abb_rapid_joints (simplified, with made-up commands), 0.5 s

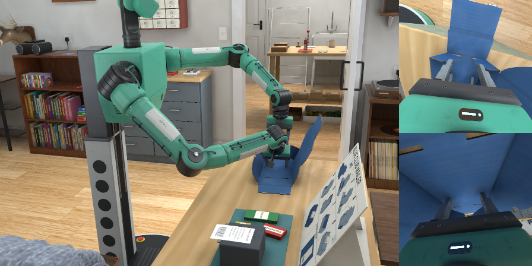R joints 47 14 -52 72 70 -71 -51, 656 21 848, 2 59 -81, -100 3 0, 70. L joints 92 21 -115 77 99 -68 -38, 660 112 913, -3 0 -100, 100 -3 -3, 63. Torso joints 699. Base. Camera 685 -1646 1563, -20 92 -32, 98 20 -4
T_ROB_R: MoveAbsJ [46.6,14.2,-52.4,71.7,70.4,-70.8,-51.3], v10, fine, tool0;
T_ROB_R: g_MoveTo 69.7;
T_ROB_L: MoveAbsJ [91.9,21.1,-114.7,77.1,99.0,-68.4,-38.0], v10, fine, tool0;
T_ROB_L: g_MoveTo 63.1;
Set_torso [699.2];
Set_base [0.0,0.0,0.0];

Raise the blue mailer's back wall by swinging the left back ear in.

T_ROB_R: MoveAbsJ [46.2,13.8,-53.2,70.5,69.3,-70.0,-51.7], v20, fine, tool0;
T_ROB_L: MoveAbsJ [90.0,20.2,-115.1,75.4,97.5,-66.6,-38.0], v40, fine, tool0;
T_ROB_L: g_MoveTo 21.2;
Set_torso [697.8];
